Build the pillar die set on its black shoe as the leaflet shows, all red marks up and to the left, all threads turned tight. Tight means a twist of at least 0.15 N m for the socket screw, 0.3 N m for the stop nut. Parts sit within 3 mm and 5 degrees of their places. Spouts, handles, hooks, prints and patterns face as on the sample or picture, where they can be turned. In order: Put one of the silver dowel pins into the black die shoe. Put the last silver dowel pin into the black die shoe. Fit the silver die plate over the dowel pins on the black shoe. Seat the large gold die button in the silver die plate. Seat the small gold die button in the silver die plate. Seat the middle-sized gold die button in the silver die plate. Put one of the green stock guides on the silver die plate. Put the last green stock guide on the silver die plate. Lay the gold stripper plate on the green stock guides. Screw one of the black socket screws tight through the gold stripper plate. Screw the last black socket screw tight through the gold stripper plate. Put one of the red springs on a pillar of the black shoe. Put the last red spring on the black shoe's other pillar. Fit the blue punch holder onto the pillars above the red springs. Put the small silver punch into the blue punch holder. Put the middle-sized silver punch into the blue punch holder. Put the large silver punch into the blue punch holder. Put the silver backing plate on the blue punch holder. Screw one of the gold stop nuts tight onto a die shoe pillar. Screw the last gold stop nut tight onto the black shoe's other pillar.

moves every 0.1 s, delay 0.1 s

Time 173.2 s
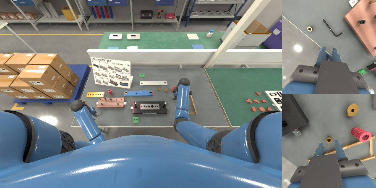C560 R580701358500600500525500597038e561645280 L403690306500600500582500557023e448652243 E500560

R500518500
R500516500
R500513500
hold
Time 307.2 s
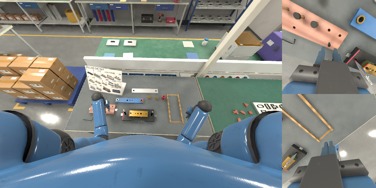C560 R594690307500600501582500443005e550652243 L419710331500600500597500523027e443652255 E500560

hold
L500505500
L500511500
L500516500
L500518500
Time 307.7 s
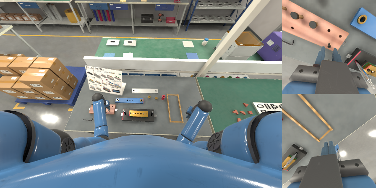C560 R594690307500600501582500443005e550652243 L419713331500600500597500523027e443652255 E500560

L500516500
L500512500
L500507500
hold
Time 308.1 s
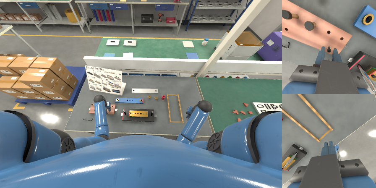C560 R594690307500600501582500443005e550652243 L419719331500600500597500523027e443651255 E500560

hold
L500499499500500500473
hold
L500500500
hold
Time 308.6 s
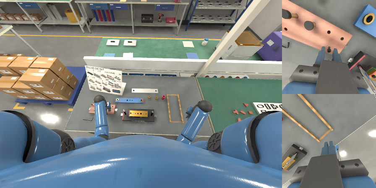C560 R594690307500600501582500443005e550652243 L419719331500600500597500523027e443651255 E500560

hold
hold
hold
hold
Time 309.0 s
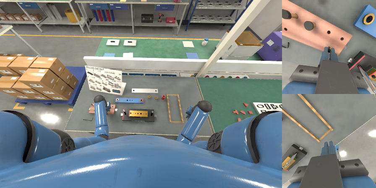C560 R594690307500600501582500443005e550652243 L419720331500600500597500523010e443651255 E500560

L500492500
L501483500
L502476500500496500500
L506471500500492500500
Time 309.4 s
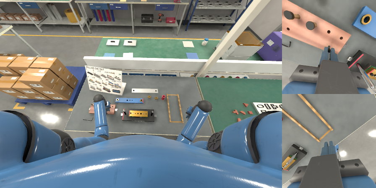C560 R594690307500600501582500443005e550652243 L419716331500600500597500523010e443651255 E500560

L516473502500487500500
L528478504500481500500
L541483505500475500500
L551487506500471499500
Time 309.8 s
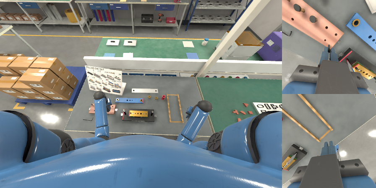C560 R594690307500600501582500443005e550652243 L428704333499600500589500547010e444652254 E500560

L556491506500469499500
L559494505500468499500
L560496502500467499500
L560496498500467499500
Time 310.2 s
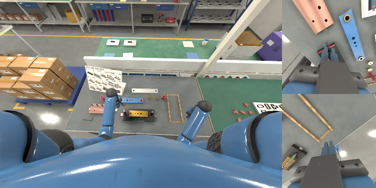C560 R594690307500600501582500443005e550652243 L450700335499600500562500578010e446652255 E500560

L560495493500467499500
L559495489500467499500
L558496485500467499500
L558496482500468499500
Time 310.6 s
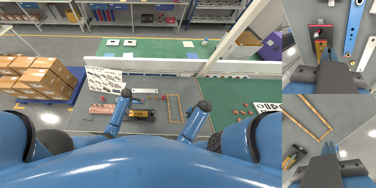C560 R594690307500600501582500443005e550652243 L480698331499600500510500599010e450651258 E500560

L557498479499468500500
L554500478499468500500
L547505480500471499500
L537510484500477499500
